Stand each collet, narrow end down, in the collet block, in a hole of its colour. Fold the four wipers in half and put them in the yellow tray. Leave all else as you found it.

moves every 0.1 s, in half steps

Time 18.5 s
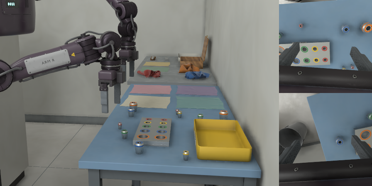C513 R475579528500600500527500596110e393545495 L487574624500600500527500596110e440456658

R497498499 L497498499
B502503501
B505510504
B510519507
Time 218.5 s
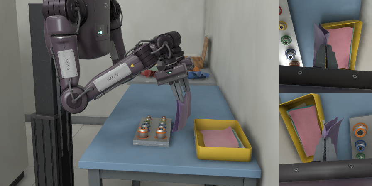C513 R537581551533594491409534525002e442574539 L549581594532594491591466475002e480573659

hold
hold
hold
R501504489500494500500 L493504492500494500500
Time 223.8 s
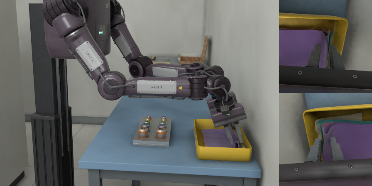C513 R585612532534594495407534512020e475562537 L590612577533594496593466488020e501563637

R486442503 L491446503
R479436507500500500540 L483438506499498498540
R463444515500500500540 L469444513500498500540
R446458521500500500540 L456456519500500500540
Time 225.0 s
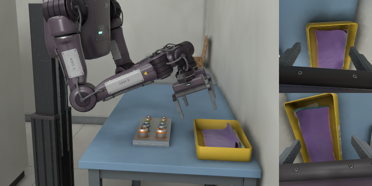C513 R551589545534594493408535519110e449573540 L561590589534594493592465481110e484572654

R437482526501508502500 L445482523500506500500
R446484521500508500500 L452484519500506500500
R457488515 L461488516501506502500
R466492512501504502500 L470492512
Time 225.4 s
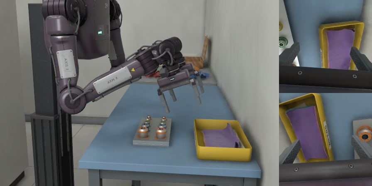C513 R539586550534594492409535524110e441574537 L550586594534594491591465476110e477574659

R482494508 L484494508
L494498502
hold
hold
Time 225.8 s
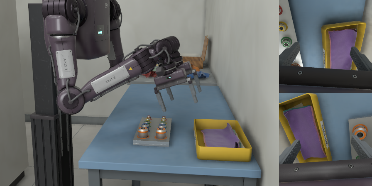C513 R536585551533594492409534525110e440574536 L548586594533594491591466476110e476574660

R512508492500498500460 L508506493500500500460
R526516485500494500460 L522514484500496500460
R542522479500492500460 L534522476500494500460
R551526476500492500500 L541528471500492500500
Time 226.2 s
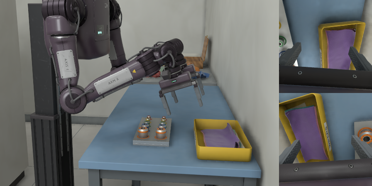C513 R542589548533594493408534522110e443574539 L553589591533594492591466478096e479573657

R552528473497492499500 L543530470499492498460
R552530473497492499460 L542528469499492498460
R550528474499492498460 L540528469500492500460
R550526474499492498460 L541528471500492500460
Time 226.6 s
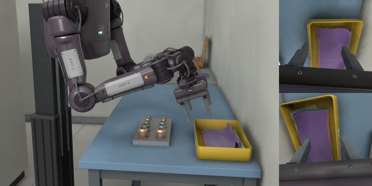C513 R555596542533594494407534516057e450573541 L563596584533594495593466484066e487571652

R552528472499492498460 L541528471499494498460
R552530473500494500460 L543530472499496498460
R552532480500498500472 L543532479500498500463
R552532484 L543532485
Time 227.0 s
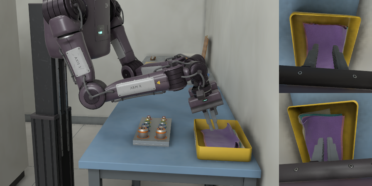C513 R567603536533594496406533512000e460570540 L573603578534594496593466488028e493568645

R545532489 L542530492
R540530493 L537526496
R532524495 L528520497
R525516498 L523516498
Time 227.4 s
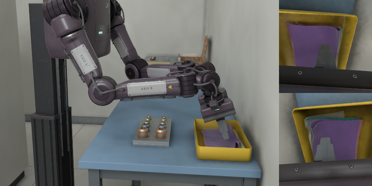C513 R577610534533594495407534512000e468566538 L582610576533594496593466487000e497566640

R521510499 L521512499
R521508499 L520508497
R520506497 L520506497
R520506497 L521506499
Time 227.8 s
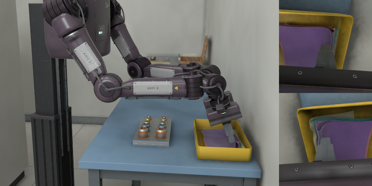C513 R582613534533594495407534512000e472563538 L587613576534594496593466487000e500563638

R518508498 L519506500
R515510499 L515508499
R511508501 L512508498
R506508500 L508508499
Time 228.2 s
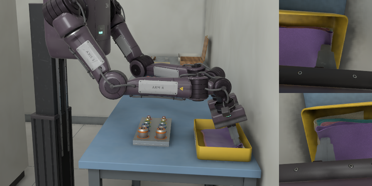C513 R586615533533594495407534512000e476561537 L591615575534594496593466487000e502561635

R504508499 L504508501
R502506499 L503506501
R500504500 L501504502
R498502501 L498504501
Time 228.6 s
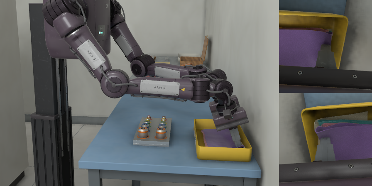C513 R587617533534594495407534512000e477560537 L592617575534594496593466487000e503561635

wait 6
R496498501
hold
hold
hold
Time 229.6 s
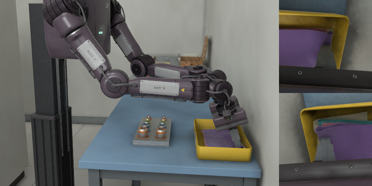C513 R587617533534594495407534512000e477560537 L592617575534594496593466487000e503561635

R498500501 L497500503499498498500
R498502501501500497500 L498502505497498499500
R499502503 L498504505
R496502501 L499502503
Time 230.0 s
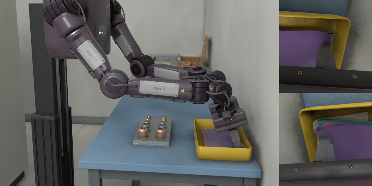C513 R587618533535594496407535512000e477560537 L592618576534594495593465489000e502561635

L498502501
R498500501
hold
hold
R496478501 L496480501
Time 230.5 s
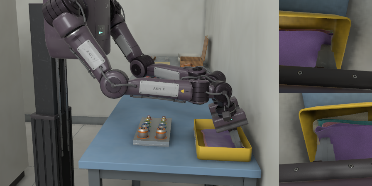C513 R587618533535594496407535512000e477560537 L592618575534594495593465489000e502561635

R492456501 L494458502
R488436502 L491440503
R481428507 L485432505
R464436512 L472438512
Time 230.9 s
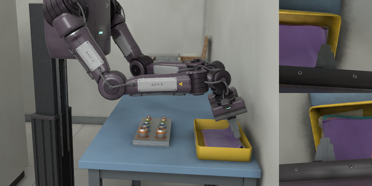C513 R585606534535594496407535512000e475562538 L591606576534594495593465489000e502562637

R445452519 L456450519
R435464525 L443462526500502500500
R429472527501502502540 L438470528500504500540
R427476527501506502540 L436474530503504501540
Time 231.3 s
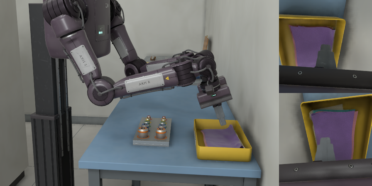C513 R571597538535594496407535513000e464568541 L579597581535594494593465487000e495567643

R429478527501508502540 L436476529503506501540
R429478527499508503540 L436478529500508500540
R427478527498508501540 L436478529500508500540
R427478527500508500540 L436476529501508502540
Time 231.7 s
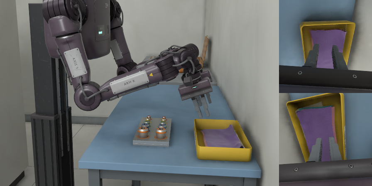C513 R556592544534594493408535518022e452572541 L565592587534594493592465482035e485572651

R427476527501508502540e456510488 L436476529501508502540e467510528
R432478524501506502540e462506483 L441478527501508502540
R442482522501506502540e468504486 L448480522503506501540
R453486518501506502540 L460484518502504499532
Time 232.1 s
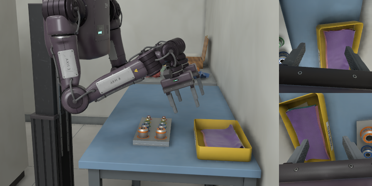C513 R541587549533594492409534523079e443574537 L552587593533594492591466477093e478573657

R464490512501504502531 L469490513500504500500
R481494507 L481494507
R492498503
hold
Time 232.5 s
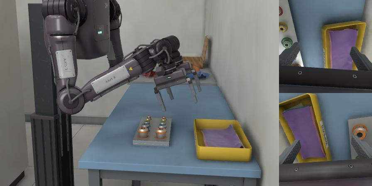C513 R536585551533594491409534525110e440574536 L548585595533594491591466475110e476574660

hold
hold
R498498501
hold
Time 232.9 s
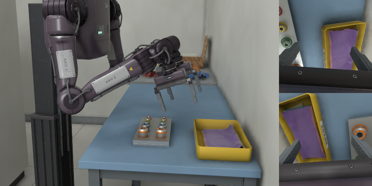C513 R536585551532594492409533525110e440574536 L548585594533594491591466475110e476574660

hold
hold
hold
hold
